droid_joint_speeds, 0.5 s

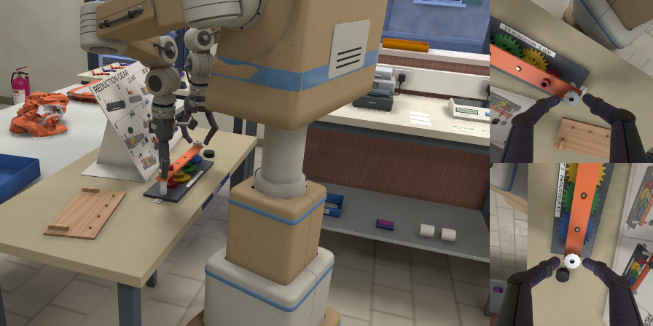R joints 73 16 -101 77 -71 -13 127, 388 -168 82, 0 0 -100, 91 41 0, 35, tips 0 -26 146, 0 25 146. L joints 74 1 -107 85 -71 -15 133, 316 68 83, 0 0 -100, -75 66 0, 35, tips 0 26 146, 0 -25 146. Torso joints 614. Base. Camera -459 911 594, 49 -78 -39, -83 -55 7

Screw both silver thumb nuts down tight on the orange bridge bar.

[0.02, -0.02, -0.04, -0.01, 0.02, 0.03, -0.20, 0.72, 0.000, 0.000, 0.000, 0.000, 0.000, 0.000, -0.02, 0.01, 0.03, -0.01, -0.03, -0.02, 0.16, 0.73, 0.000, 0.000, 0.000, 0.000, 0.000, 0.000, 0.000, 0.000, 0.000, 0.000]
